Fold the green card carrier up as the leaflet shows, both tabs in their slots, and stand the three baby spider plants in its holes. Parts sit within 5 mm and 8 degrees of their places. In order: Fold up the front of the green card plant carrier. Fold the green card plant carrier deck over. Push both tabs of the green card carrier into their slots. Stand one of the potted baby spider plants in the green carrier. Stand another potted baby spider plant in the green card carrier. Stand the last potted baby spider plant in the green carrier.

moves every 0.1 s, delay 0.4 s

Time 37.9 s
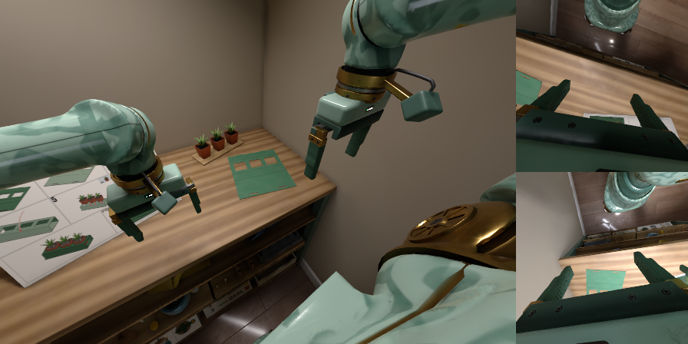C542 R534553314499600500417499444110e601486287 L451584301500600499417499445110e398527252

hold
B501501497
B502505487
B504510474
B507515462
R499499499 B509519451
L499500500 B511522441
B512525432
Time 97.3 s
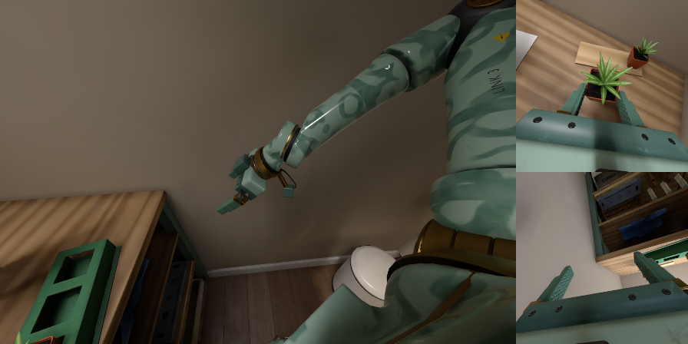C542 R478585324431572508489500401110e574503325 L356573261434570475464500593055e376521206

L554503503
L553505504
L553509505499501499500
L551512505e528495537
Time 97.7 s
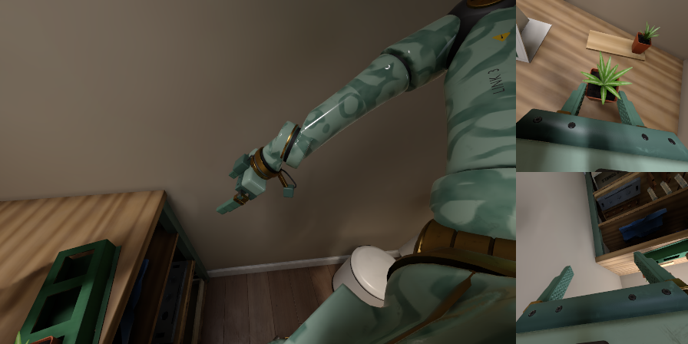C542 R478585324431572508488500401110e574503325 L378571263433571476466499594055e382509215

L542515504e524502533
L530514503e516505524
L516509502e508504513
hold
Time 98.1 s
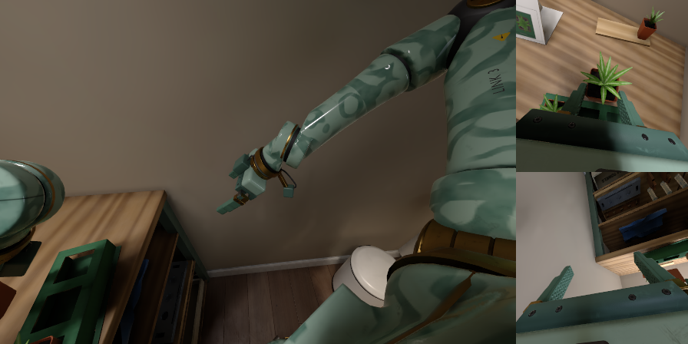C542 R478585324431572508488500401110e574503325 L397572264433570476466500594055e393501229

L501500500
hold
L501502500
L500512501501501501500
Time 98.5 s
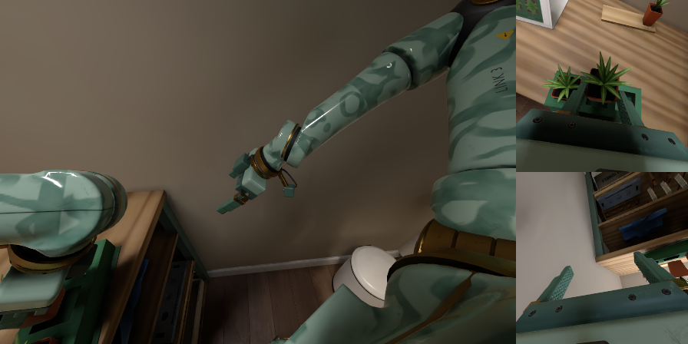C542 R478584324431572508488500401110e574502325 L412578266433571476467500594055e401502239

L498523501
L499528500
L500526498
L501520498
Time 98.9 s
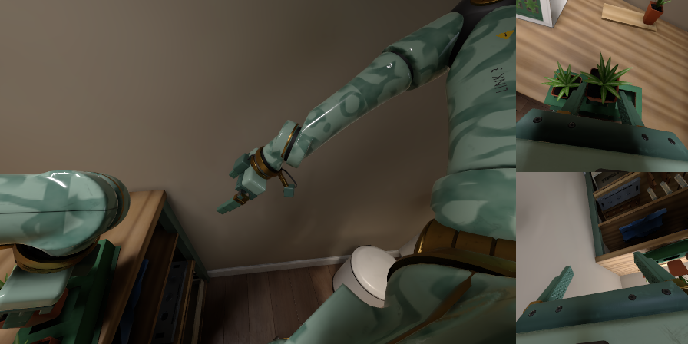C542 R478584324431572508489500401110e574502325 L412579266433571477467500594055e401502240

L501514498
L501507499
L500502499500500500508
hold
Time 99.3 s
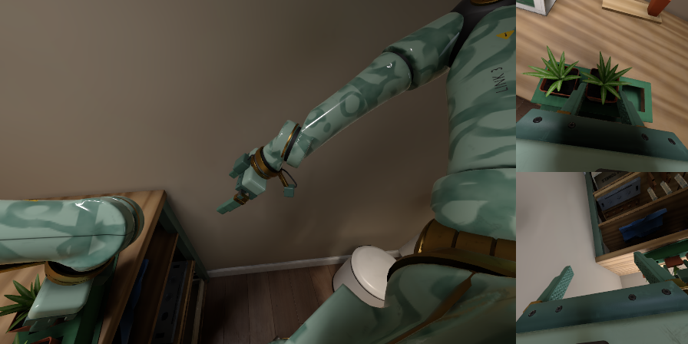C542 R478584324431572508488500401110e574502325 L412590266433570477468499595055e400510244

L500501499
hold
hold
hold
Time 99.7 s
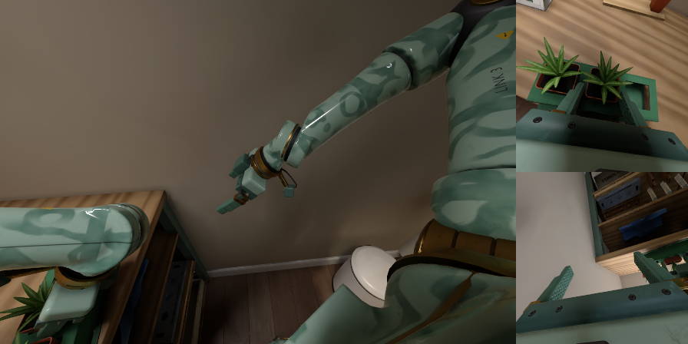C542 R478584324431572508489500401110e574502325 L412592266432570477468500595063e400512246

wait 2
L513486504
L522472508e519478505
L510464510e510477495
L486464508
L464472507500499500500
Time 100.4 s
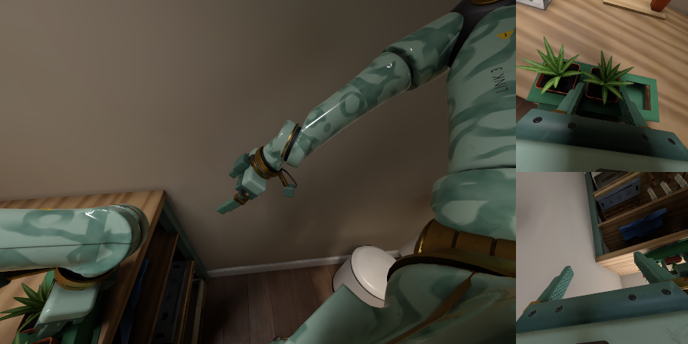C542 R478584324431572508489500401110e574502325 L412593266433570477468499595063e400512246

L452480506500499500506
L448487507
L447491507500499501500
L447496507e475520479
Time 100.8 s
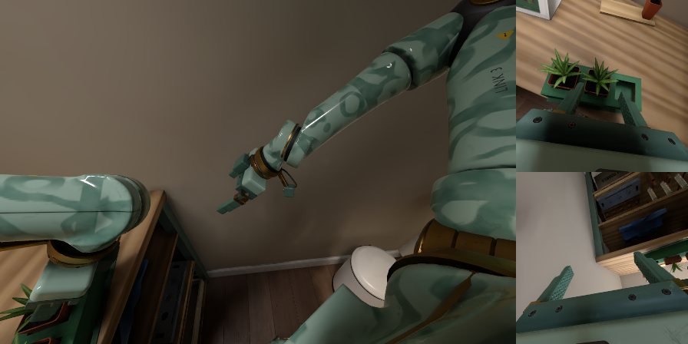C542 R478584324431572508489500401110e574502325 L414579269433570477468499595063e403504243

L446498508e477524482
L446501509500499500500e479525483
L447502509e482526488
L447504509e485530490
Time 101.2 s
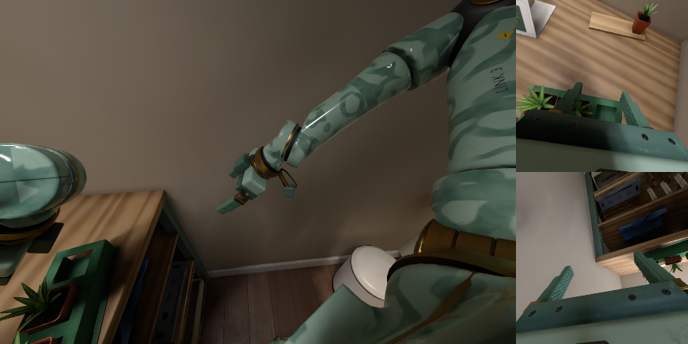C542 R478584324431572508489500401110e574502325 L394573273433571476466500594069e392505232

L446505508500500501500
L446505507500499501500
L447505506
L447504505
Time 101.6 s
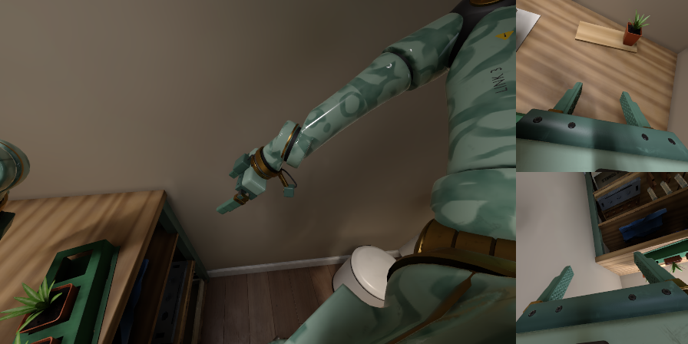C542 R478584324431572508488500401110e574502325 L372573276434571475465500594069e384515225

L446503503501500501500
L446501500
L448501497500500501500
L456502494500500501500
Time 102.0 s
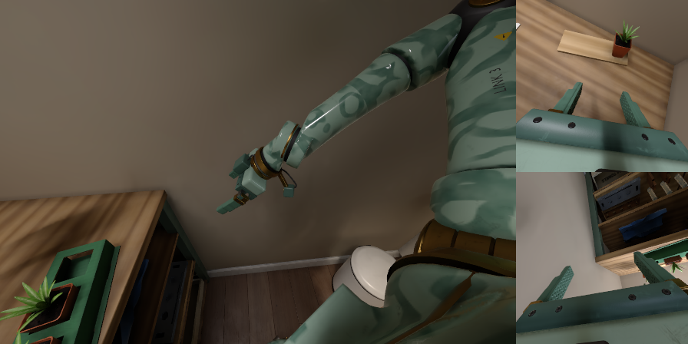C542 R478585324431572508488500401110e574503325 L352575279435571474463501593069e380527223

L467504494
L482503496
hold
hold
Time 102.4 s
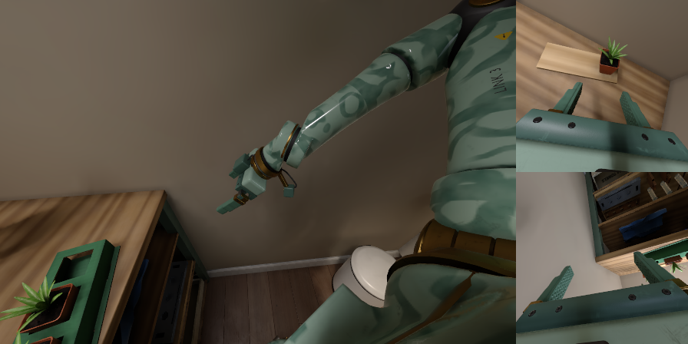C542 R478585324431572508488500401110e574503325 L327576280435571473462501593069e379533224

hold
L500500500
hold
L492507497500499500500
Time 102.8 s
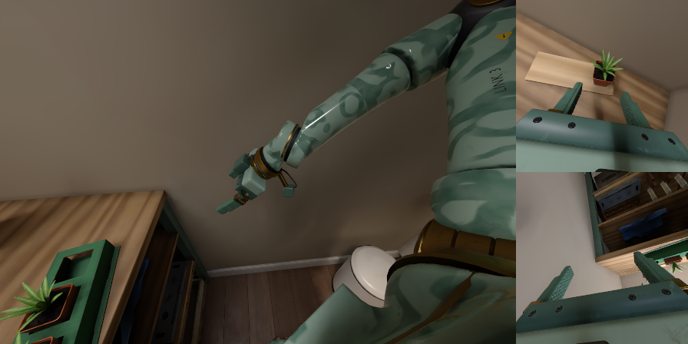C542 R478585324431572508489500401110e574503325 L318577278435571473462500593069e379535225

L478519493500498500500
L471527490
L473527490
L480520492
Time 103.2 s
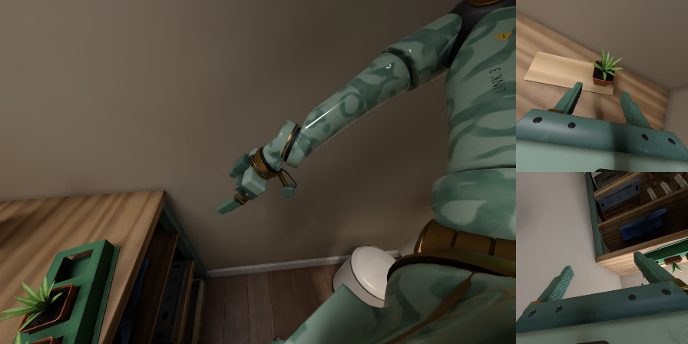C542 R478585324431572508489500401110e574503325 L318577278435571473462500593069e379535225

L487513494
L493507497
hold
hold
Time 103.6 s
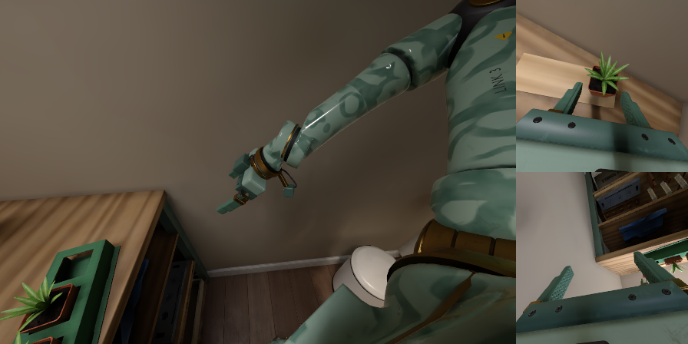C542 R478585324431572508488500401110e574503325 L307588274436571472460501592069e381541228

hold
hold
L500500499500499500484
hold
L501499500500500500500
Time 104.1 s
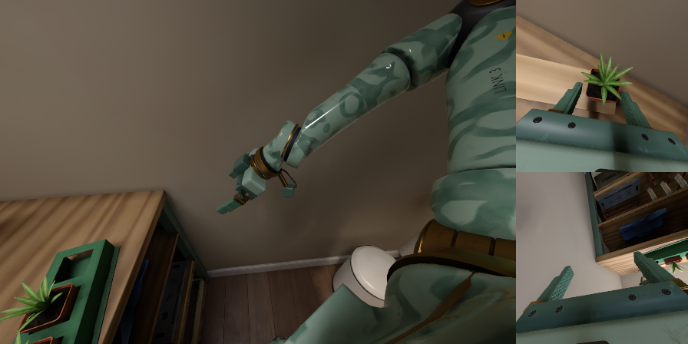C542 R478585324431572508489500401110e574503325 L304591273435571472461500592069e382543230

hold
hold
hold
hold
hold
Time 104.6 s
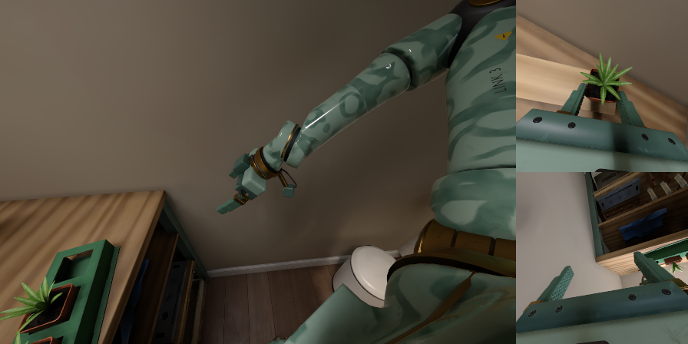C542 R478585324431572508489500401110e574503325 L304591273435571472460500592055e382543230

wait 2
L502490501
L506480502
L520472506
L534471509500501500500e493479484
L544475510
L549482509500501500500
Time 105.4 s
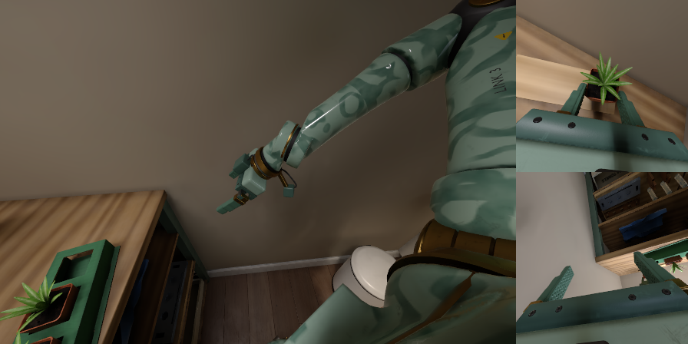C542 R478585324431572508489500401110e574503325 L305588273435571472460500592055e382543230

L551486508
L552488506500501500500
L553489504
L553490503499501499500
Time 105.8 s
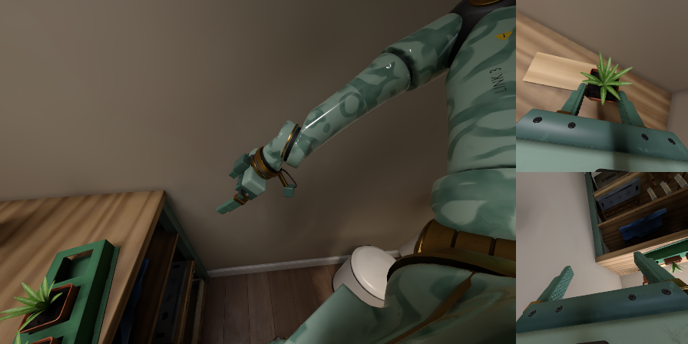C542 R478585324431572508489500401110e574503325 L319578277435571473461500592055e379536224

L554491503
L554493502500501499500
L554494501
L555496501
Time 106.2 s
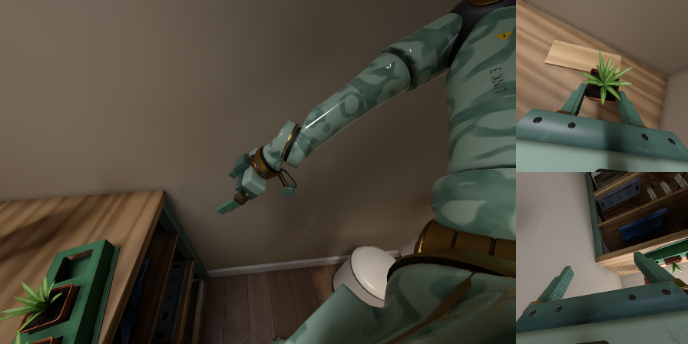C542 R478585324431572508489500401110e574503325 L338573279434570474463499593055e378531221

L555498502499500499500
L555500502499501499500
L554503502
L554506503500500500500
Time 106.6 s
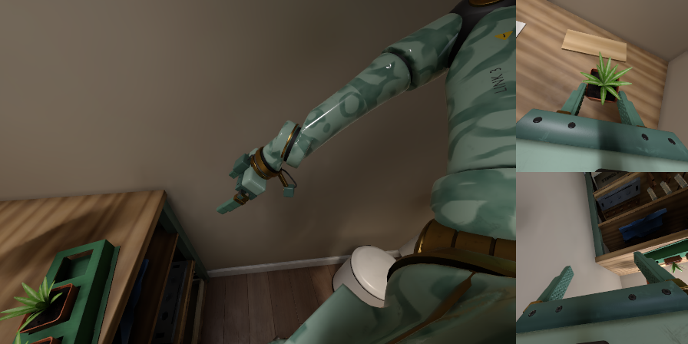C542 R478585324431572508489500401110e574503325 L360570280433571476465499594055e381522224

L554509504500500500500
L551512504
L542514503500501499500
L530514503
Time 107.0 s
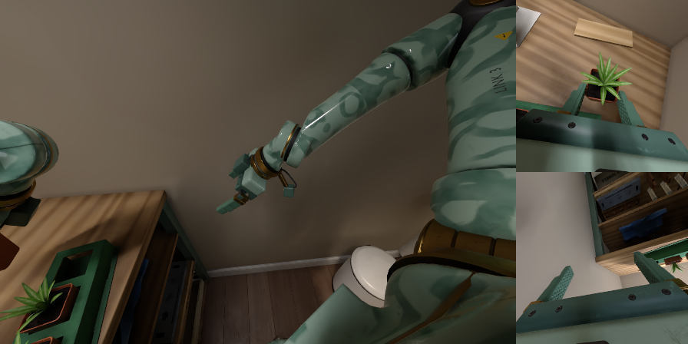C542 R478585324431572508489500401110e574503325 L385571282433571476466500594055e389512232

L516509501
L505503500
hold
hold
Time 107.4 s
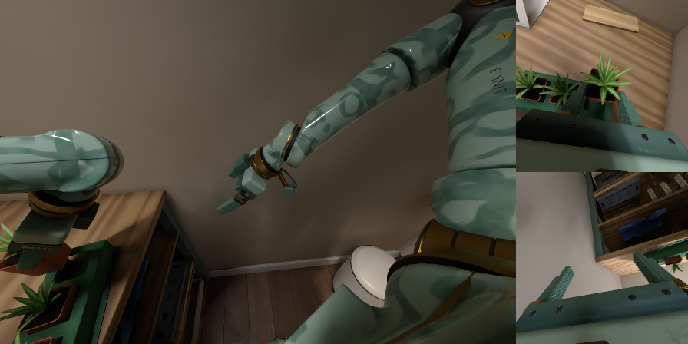C542 R478585324431572508488500401110e574503325 L404576283433570477467500594055e399508243

L499513501
L499525502
L499530500e496526509
L500527499
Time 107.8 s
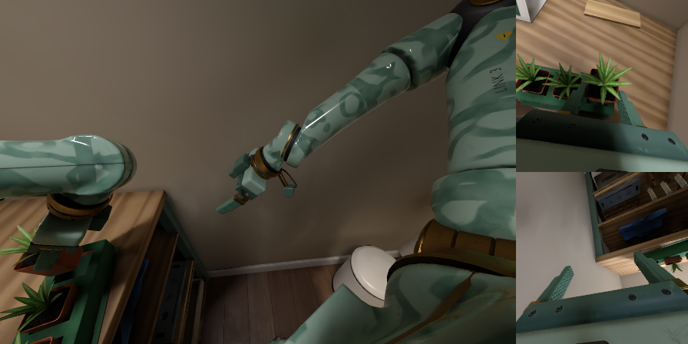C542 R478585324431572508489500401110e574503325 L406577283433571477467500594055e402508245

L501521498
L501514498
L501506499
L501503498500499500508
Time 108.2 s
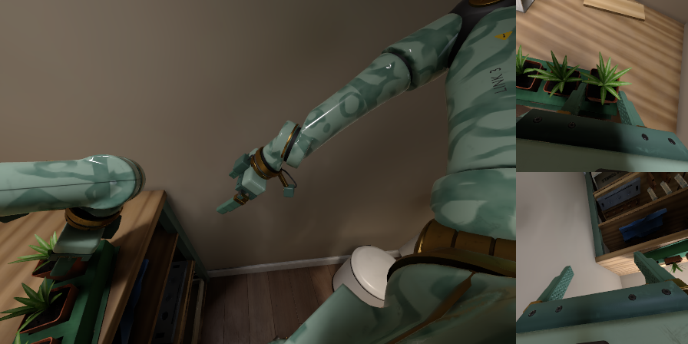C542 R478585324431572508488500401110e574503325 L406586284433571477467500594055e400515247

hold
L500501499
hold
hold
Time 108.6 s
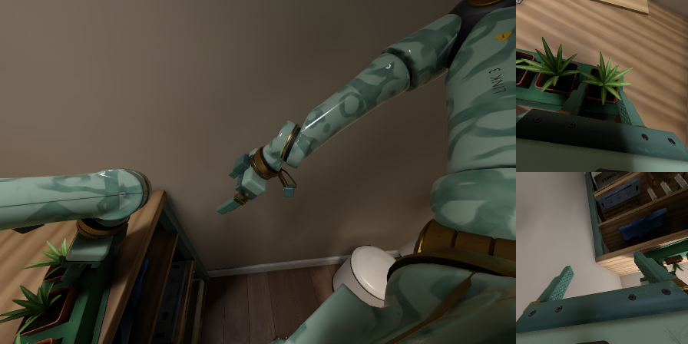C542 R478585324431572508489500401110e574503325 L406592284433570477467500594056e400520249

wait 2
L513486504
L526472509
L533465511
L533465511500500500540
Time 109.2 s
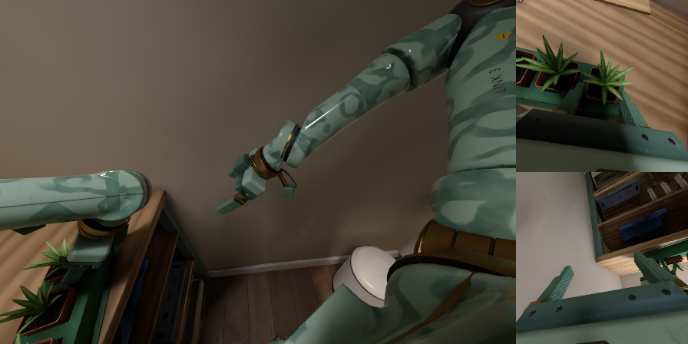C542 R478585324431572508489500401110e574503325 L406593283433571476466500594064e400520249

L532466510500500500540
L529468509500500500540
L519480506500500500517
L507492502
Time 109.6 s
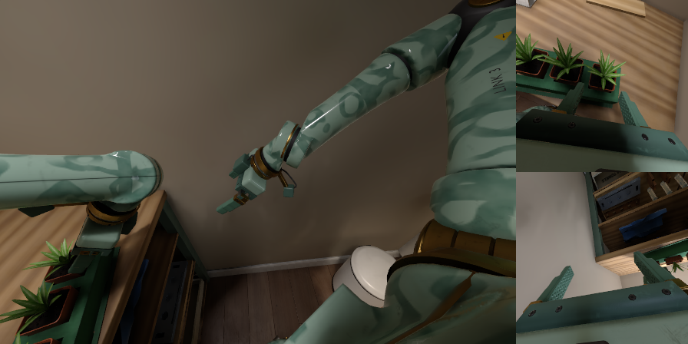C542 R478585324431572508489500401110e574503325 L414584287433571476467500594064e407512252

hold
L499500499
hold
hold
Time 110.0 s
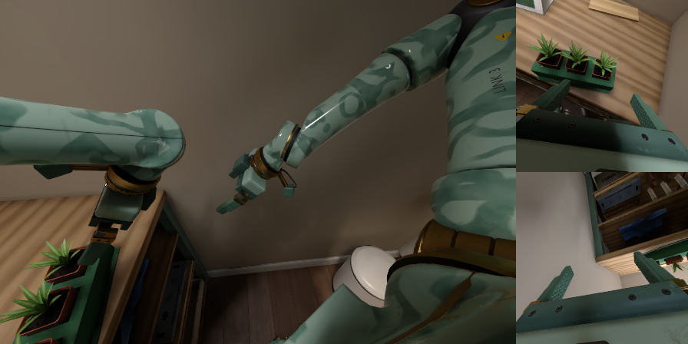C542 R478585324431572508488500401110e574503325 L426572290433570477467500594110e419503254

hold
hold
hold
hold
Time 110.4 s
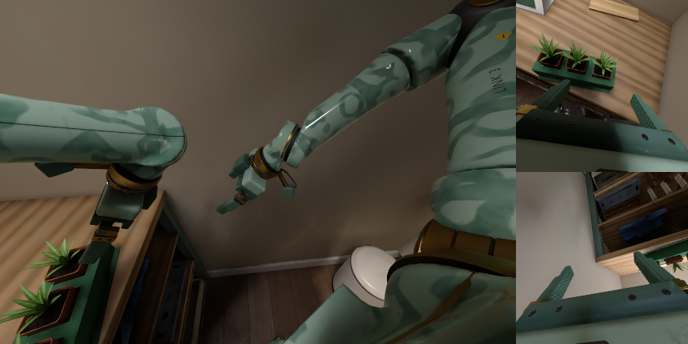C542 R478585324431572508488500401110e574503325 L426572290433571476467500594110e419503254

hold
hold
hold
hold
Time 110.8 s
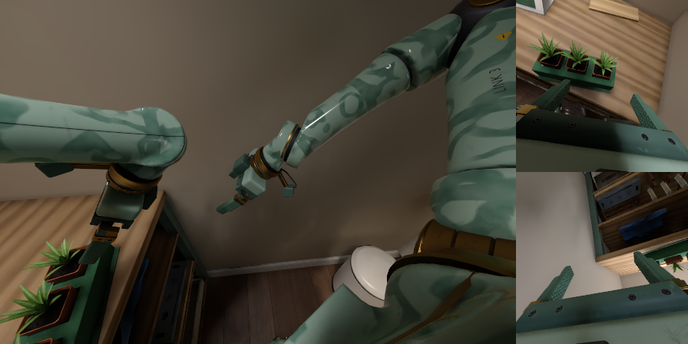C542 R478585324431572508489500401110e574503325 L426572290433571476467500594110e419503254

hold
hold
hold
hold
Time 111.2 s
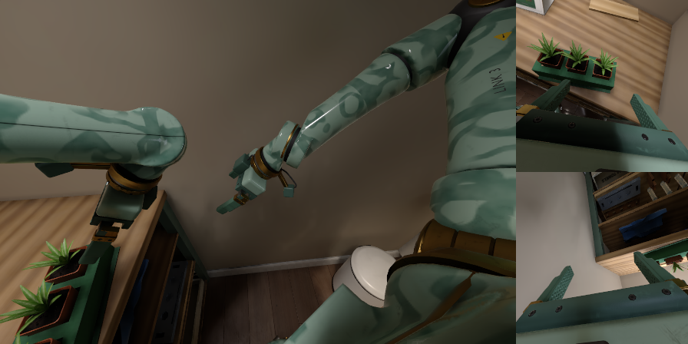C542 R478585324431572508489500401110e574503325 L426572290433571476467500594110e419503254

done
